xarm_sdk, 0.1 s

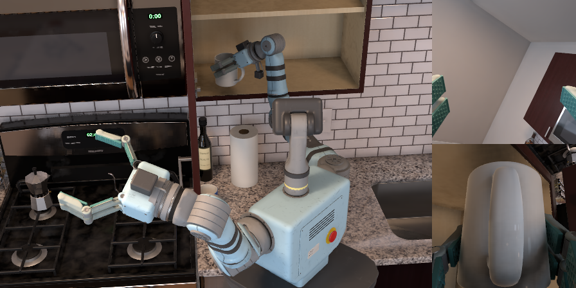R 582 -359 578, 84 7 -53, -9 100 0, 75. L 30 619 887, 85 43 30, 28 -86 44, 120. Camera -732 1097 1435, 59 -63 -51, -74 -67 -3
right.set_servo_cartesian([581.9, -359.0, 577.9, 179.6, 57.9, -175.5])
right.set_gripper_position(534)
left.set_servo_cartesian([29.7, 618.8, 887.1, 55.6, -58.2, 147.1])
left.set_gripper_position(850)

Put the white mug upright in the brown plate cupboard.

right.set_servo_cartesian([592.1, -377.3, 579.7, 180.9, 57.7, -183.9])
right.set_gripper_position(465)
left.set_servo_cartesian([28.8, 619.3, 886.8, 55.5, -58.1, 147.2])
